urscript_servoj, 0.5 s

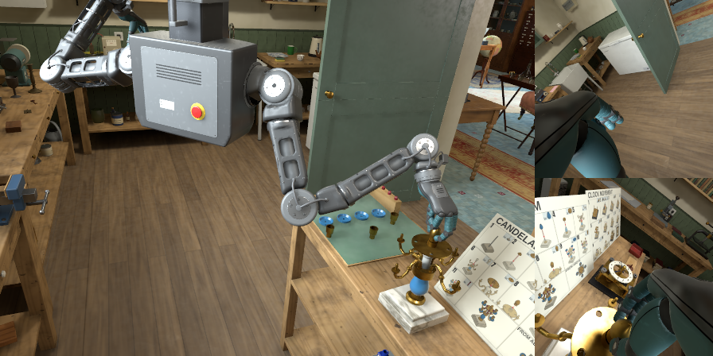R joints -25 19 77 117 -4 -111 62, 22 -726 284, 1 0 -100, -70 -71 0, 19, tips 16 30 124, 24 64 125, 6 65 125, -10 43 56. L joints -35 69 84 123 90 -102 13, 325 501 572, 0 0 -100, -100 0 0, 96, tips 15 12 123, 21 -106 124, 4 -106 125, -13 -107 122. Torso joints 563. Base. Camera -964 -666 861, 81 36 -46, 43 -90 6
servoj([-0.4403, 0.3289, 1.3428, 2.0417, -0.0692, -1.9353, 1.0783]) # right
rq_move(205) # right
set_thumb([0.016, 0.030, 0.124]) # right
set_index([0.024, 0.064, 0.125]) # right
set_middle([0.006, 0.065, 0.125]) # right
set_ring([-0.010, 0.043, 0.056]) # right
servoj([-0.6168, 1.2028, 1.4625, 2.1554, 1.5780, -1.7815, 0.2223]) # left
rq_move(0) # left
set_thumb([0.015, 0.012, 0.123]) # left
set_index([0.021, -0.106, 0.124]) # left
set_middle([0.004, -0.106, 0.125]) # left
set_ring([-0.013, -0.107, 0.122]) # left
set_torso([0.563])
set_base([0.000, 0.000, 0.0000])

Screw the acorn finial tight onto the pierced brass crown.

servoj([-0.5512, 0.2331, 1.4399, 2.1140, 0.2301, -1.6745, 0.7018]) # right
rq_move(176) # right
set_thumb([0.015, 0.025, 0.125]) # right
set_index([0.024, 0.068, 0.125]) # right
set_middle([0.006, 0.070, 0.125]) # right
set_base([0.000, 0.000, 0.0001])
